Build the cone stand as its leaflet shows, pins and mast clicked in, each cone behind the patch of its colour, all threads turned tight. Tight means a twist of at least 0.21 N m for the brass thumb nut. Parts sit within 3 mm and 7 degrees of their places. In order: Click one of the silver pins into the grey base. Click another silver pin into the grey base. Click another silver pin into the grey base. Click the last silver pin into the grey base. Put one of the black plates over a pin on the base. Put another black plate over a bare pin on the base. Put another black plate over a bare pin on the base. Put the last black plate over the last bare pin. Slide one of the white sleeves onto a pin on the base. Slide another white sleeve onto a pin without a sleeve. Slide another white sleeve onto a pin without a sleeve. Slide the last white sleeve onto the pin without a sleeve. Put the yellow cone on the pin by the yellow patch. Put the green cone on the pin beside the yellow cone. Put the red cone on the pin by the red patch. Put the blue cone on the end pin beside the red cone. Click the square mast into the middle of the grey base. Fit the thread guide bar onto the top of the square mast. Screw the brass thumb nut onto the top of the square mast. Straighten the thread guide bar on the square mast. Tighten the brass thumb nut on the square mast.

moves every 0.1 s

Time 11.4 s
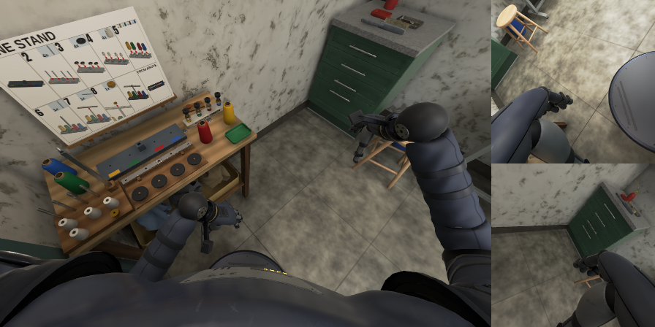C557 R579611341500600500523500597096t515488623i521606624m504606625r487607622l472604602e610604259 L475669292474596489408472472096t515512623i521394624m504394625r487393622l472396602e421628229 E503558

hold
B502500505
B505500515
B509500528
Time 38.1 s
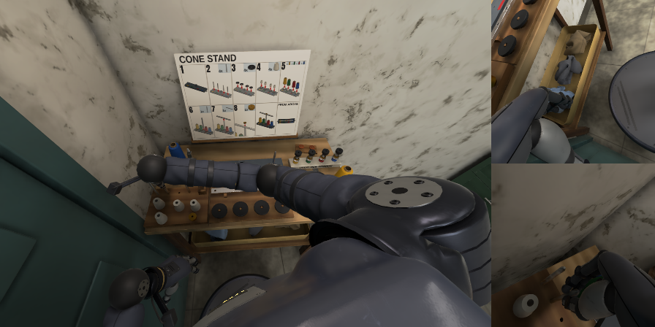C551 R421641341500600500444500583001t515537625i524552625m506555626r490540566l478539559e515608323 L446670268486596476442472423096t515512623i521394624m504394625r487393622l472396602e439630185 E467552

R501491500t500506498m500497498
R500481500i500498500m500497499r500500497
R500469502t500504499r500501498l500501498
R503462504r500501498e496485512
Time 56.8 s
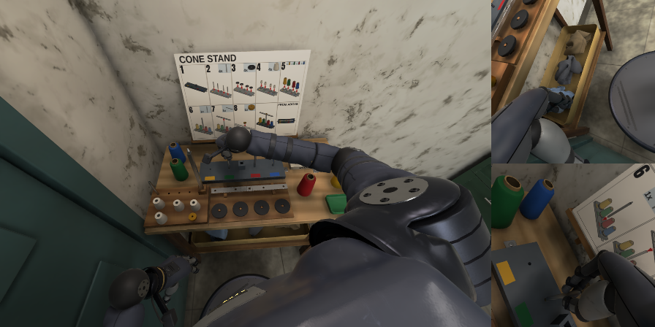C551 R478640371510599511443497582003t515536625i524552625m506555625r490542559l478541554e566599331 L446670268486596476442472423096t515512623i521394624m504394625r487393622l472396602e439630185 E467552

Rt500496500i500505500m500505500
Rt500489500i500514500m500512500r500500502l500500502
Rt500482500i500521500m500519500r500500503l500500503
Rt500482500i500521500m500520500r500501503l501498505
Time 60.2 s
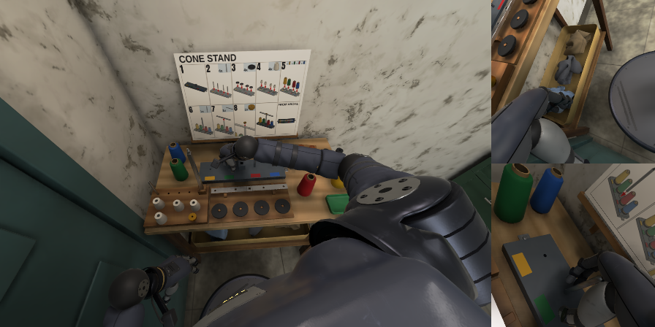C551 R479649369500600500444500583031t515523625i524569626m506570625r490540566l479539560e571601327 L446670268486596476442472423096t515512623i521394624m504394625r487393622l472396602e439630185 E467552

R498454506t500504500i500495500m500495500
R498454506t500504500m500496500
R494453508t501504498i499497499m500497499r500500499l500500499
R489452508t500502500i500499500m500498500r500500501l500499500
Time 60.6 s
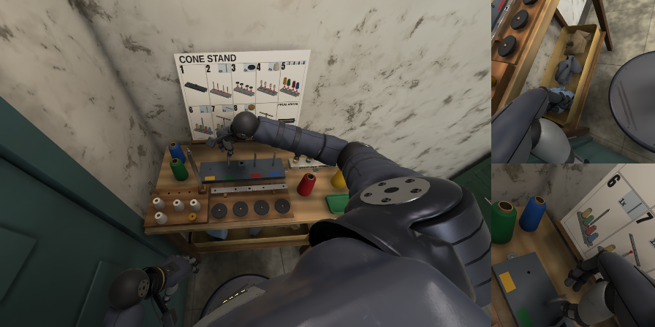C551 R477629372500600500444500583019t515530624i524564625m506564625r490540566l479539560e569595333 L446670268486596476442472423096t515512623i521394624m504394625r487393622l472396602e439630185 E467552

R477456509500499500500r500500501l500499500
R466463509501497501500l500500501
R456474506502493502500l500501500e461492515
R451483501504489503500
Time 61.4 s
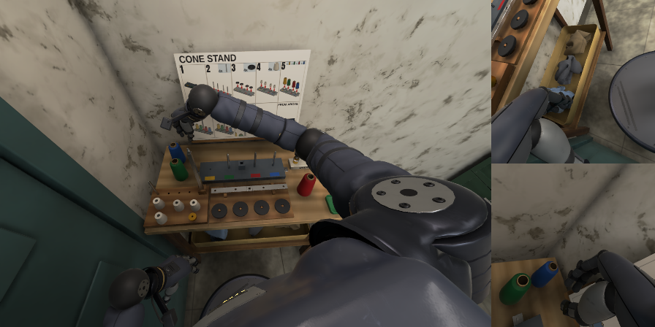C551 R442612371492599507425490565018t515530625i524564626m506563625r490540566l478539560e540592341 L446670268486596476442472423096t515512623i521394624m504394625r487393622l472396602e439630185 E467552

R456511470502492503500
R459514467502495502500
R463517464
R466519463
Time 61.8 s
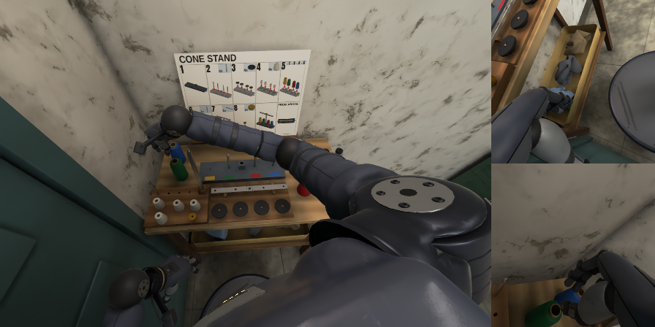C551 R426616359489599509420486558018t515530625i524564626m506563625r490540566l478539560e526597336 L446670268486596476442472423096t515512623i521394624m504394625r487393622l472396602e439630185 E467552

R469522462e473511485
R473524464
R481525472
R489524482
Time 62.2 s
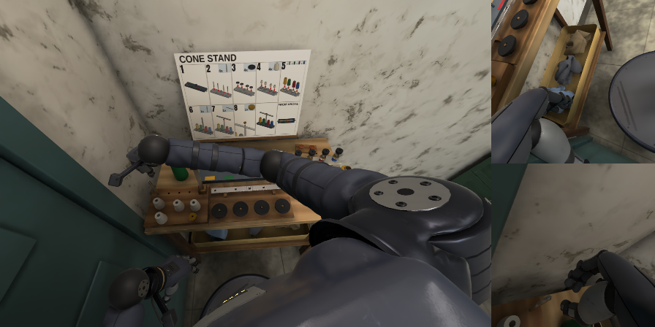C551 R413626344489599509420486558018t515530625i524564626m506563625r490540566l478539560e517602330 L446670268486596476442472423096t515512623i521394624m504394625r487393622l472396602e439630185 E467552

R495515491
hold
hold
hold
hold
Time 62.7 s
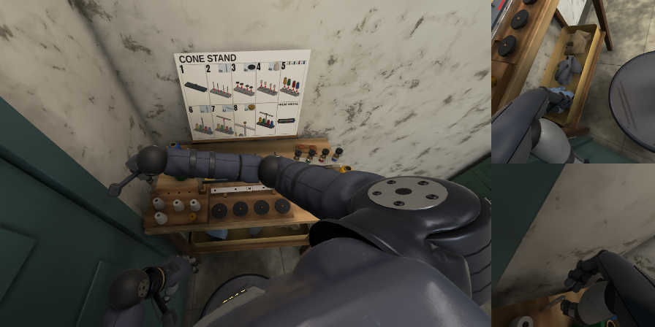C551 R411631340489599509420486558018t515530625i524564626m506563625r490540566l478539560e516604328 L446670268486596476442472423096t515512623i521394624m504394625r487393622l472396602e439630185 E467552

R500505501
R500510501
R500516500
R501519499
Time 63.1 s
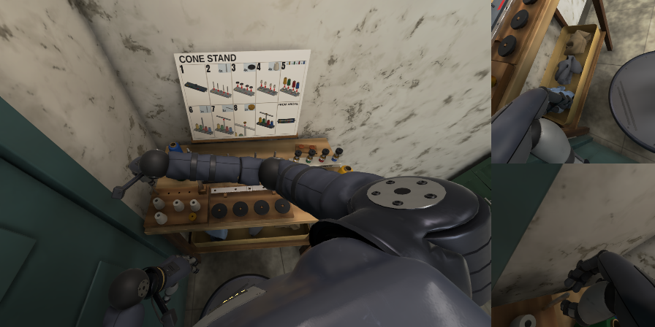C551 R411635341489599509420486558018t515530625i524564626m506563625r490540566l478539560e516605327 L446670268486596476442472423096t515512623i521394624m504394625r487393622l472396602e439630185 E467552

R501518499
R500513500
R500507500
R500503500
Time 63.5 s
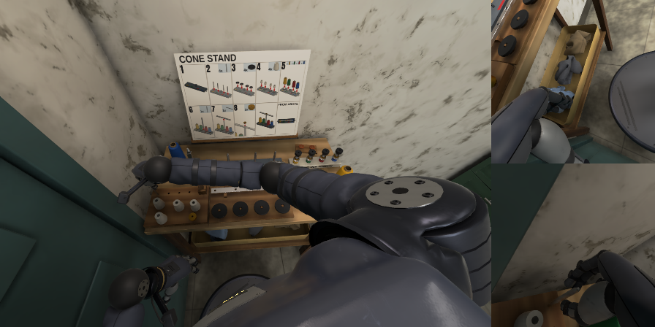C551 R411641340489599509420486558018t515530625i524564626m506563625r490540566l478539560e517607325 L446670268486596476442472423096t515512623i521394624m504394625r487393622l472396602e439630185 E467552

hold
hold
Rt500506500i500495500m500496500
Ri500494500m500495500
Rt500506500i500494500m500495500
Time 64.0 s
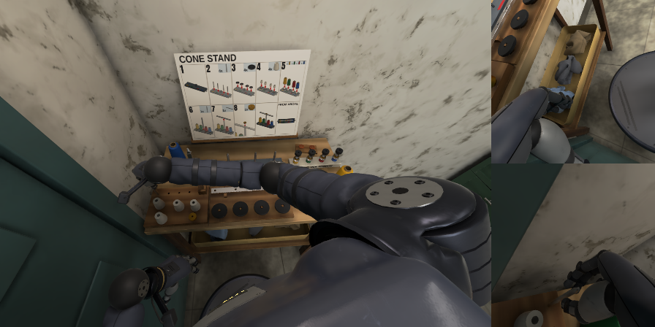C551 R411641340489599509420486558011t515534625i524560626m506560626r490540566l478539560e517607325 L446670268486596476442472423096t515512623i521394624m504394625r487393622l472396602e439630185 E467552

Rt500506500i500494500m500495500
Rt500506500i500494500m500495500
Rt500506500i500494500m500494500
Rt500504499i499497499m500499499
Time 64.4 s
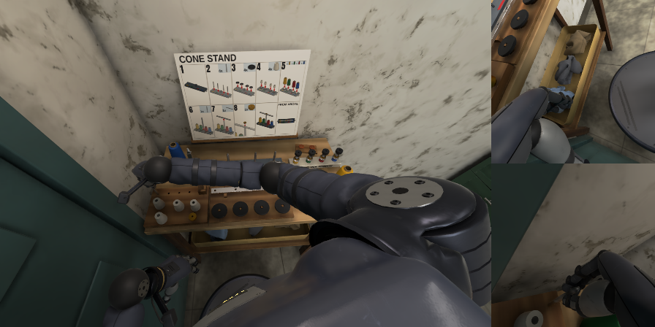C551 R411641340489599509420486558001t515539626i525554627m506555626r490540566l478539560e517607325 L446670268486596476442472423096t515512623i521394624m504394625r487393622l472396602e439630185 E467552

Rt501508497i498496498m500498498r500500499l500500499
R500499500t501509497i498497498m500498498r500500497l501500497
R500491500t502508497i500500499
R500480501i500501499r500500497l501500497
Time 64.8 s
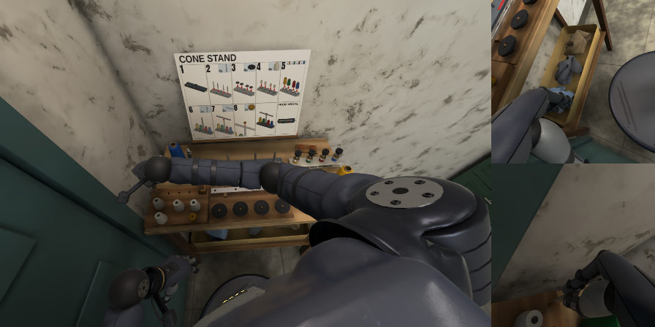C551 R411641340489599509420486558000t514538625i523552626m506554625r490540564l479539558e517607325 L446670268486596476442472423096t515512623i521394624m504394625r487393622l472396602e439630185 E467552

R502469503i500501499r500501498e499488511
R505461506i500501499r500501498l500501498e501484514
R513456512i500500499e506483517
R520456519t502509498i500500499r500501498e513483518
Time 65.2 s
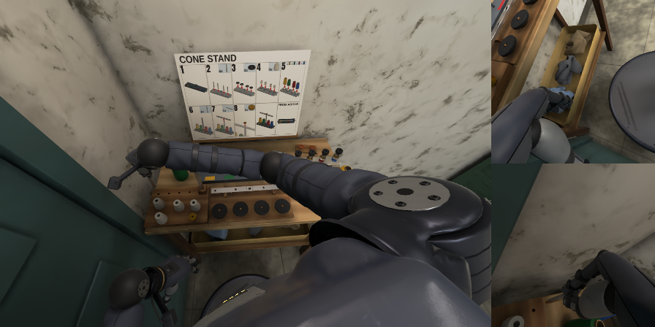C551 R413627342488599509420486558000t514538625i523552626m506554625r490541561l479540555e518601331 L446670268486596476442472423096t515512623i521394624m504394625r487393622l472396602e439630185 E467552

R528461526i500500499l500500499e521484519
R534468529i500500499e528485518
R540479531i500500499
R543489532499500500500
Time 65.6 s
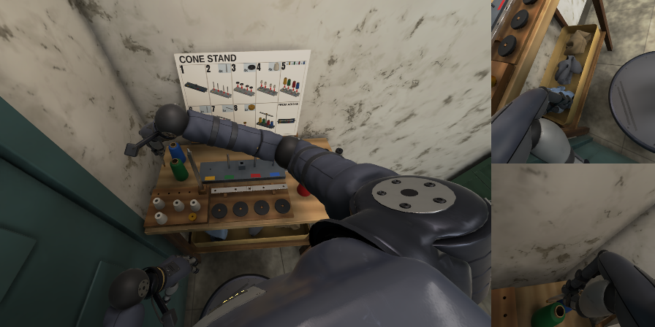C551 R428611355488599509420485558000t514539625i524551626m506555625r490542560l479540554e529595338 L446670268486596476442472423096t515512623i521394624m504394625r487393622l472396602e439630185 E467552

R545502530
R546513527t502507498i500501499
R543524522i500501499
R539533517i500501499l500500501
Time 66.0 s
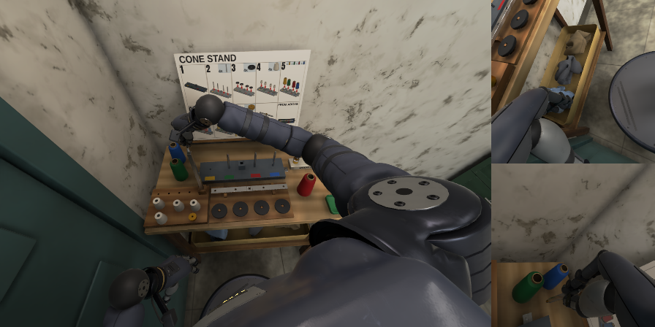C551 R447615367488599508420486558000t514539625i524551626m506555625r490542560l479540554e549595338 L446670268486596476442472423096t515512623i521394624m504394625r487393622l472396602e439630185 E467552

R533540512i500501499r500500501
R526543508
R515537504
R505528501
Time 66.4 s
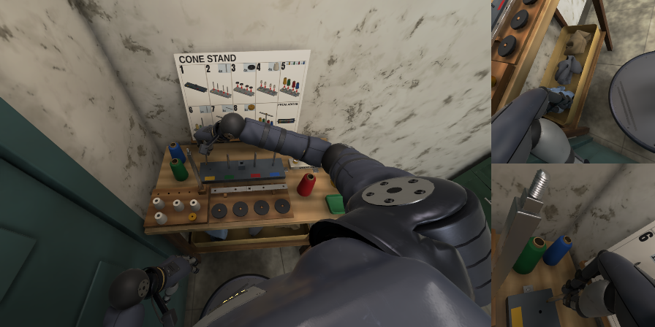C551 R458632370488599508420486558000t514538625i524551626m506555625r490541560l478540555e561599333 L446670268486596476442472423096t515512623i521394624m504394625r487393622l472396602e439630185 E467552

R500515499
R499505499
hold
hold
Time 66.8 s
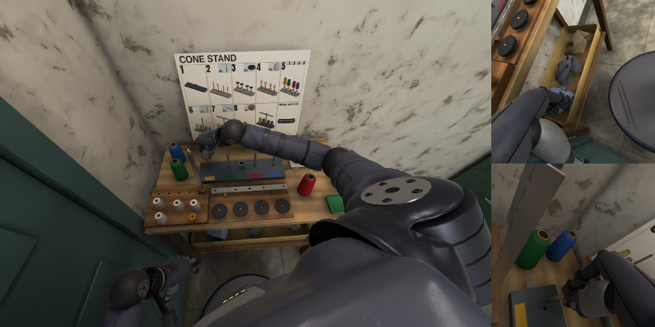C551 R458636370488599508420486558000t514538625i524551626m506555625r490541560l478540555e561601332 L446670268486596476442472423096t515512623i521394624m504394625r487393622l472396602e439630185 E467552

R500499500500500499500
R499499500499500497500
R499499500498500496500
R499499499498500495500
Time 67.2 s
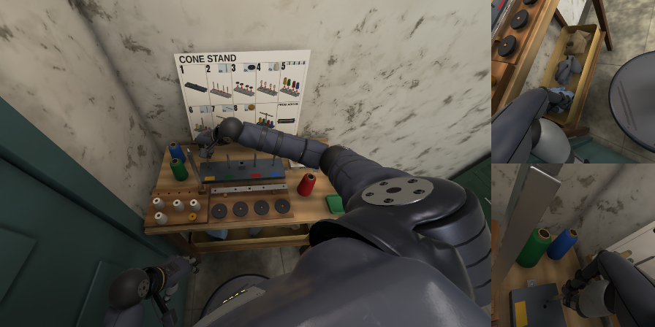C551 R458636370492599506420490559000t514538625i524551626m506555625r490541560l478540555e559600333 L446670268486596476442472423096t515512623i521394624m504394625r487393622l472396602e439630185 E467552

R499500499499499494500
R499499500499499494500
R500500500499500495500
R500500500499501497500
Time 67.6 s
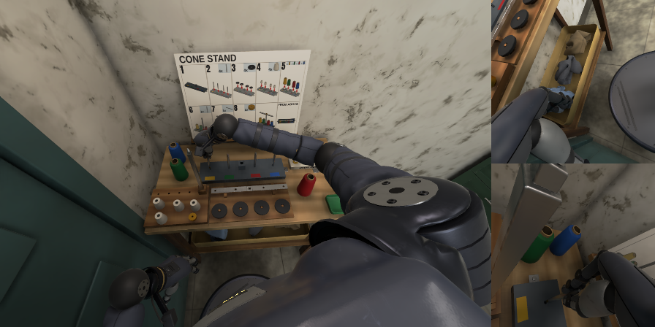C551 R459636370501600505419498558000t514538625i524551626m506555625r490541560l478540555e556599335 L446670268486596476442472423096t515512623i521394624m504394625r487393622l472396602e439630185 E467552

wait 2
R500500499
hold
R500502499
R500503499
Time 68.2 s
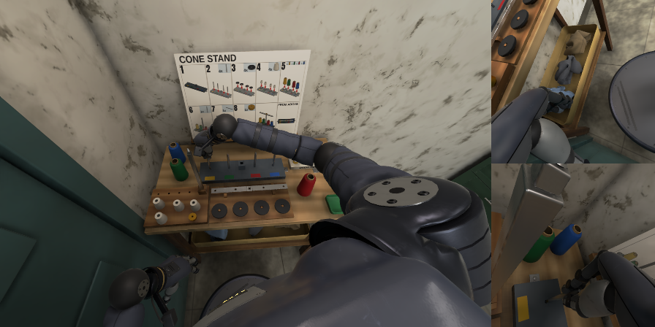C551 R458636370501600504419498559000t514538625i524551626m506555625r490541560l478540555e555599335 L446670268486596476442472423096t515512623i521394624m504394625r487393622l472396602e439630185 E467552

R500503499
R500503500
R500504500
R500505500
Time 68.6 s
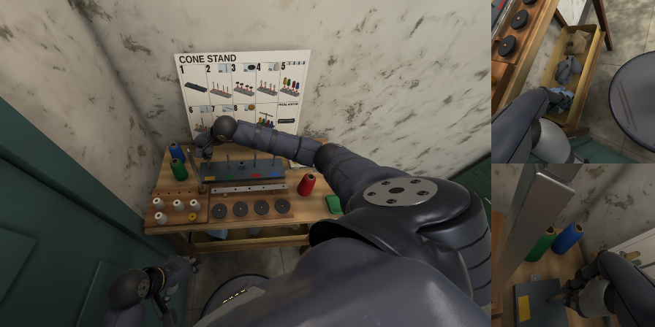C551 R458637370501600504419498559000t514539625i524551626m506555625r490541560l478540555e555599334 L446670268486596476442472423096t515512623i521394624m504394625r487393622l472396602e439630185 E467552

Rt503508497i500501499
Ri500501499
Rt503509497i500501499r499500499l500500499
R501504500i500501499
R501503500i500501499
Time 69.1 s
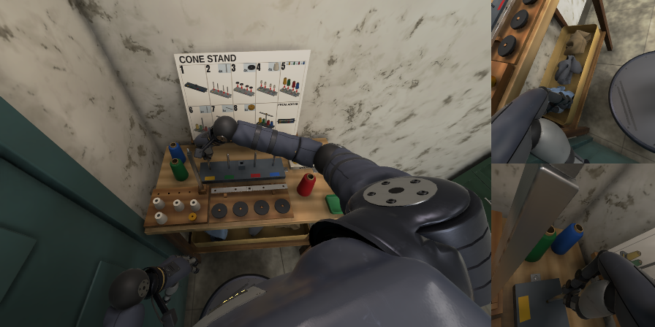C551 R458638370501600504419498559000t514539625i524551626m506555625r490541560l478540554e555599334 L446670268486596476442472423096t515512623i521394624m504394625r487393622l472396602e439630185 E467552

R501501500i500501499
R500498500
R500496500
R500495500t503508498i500501499
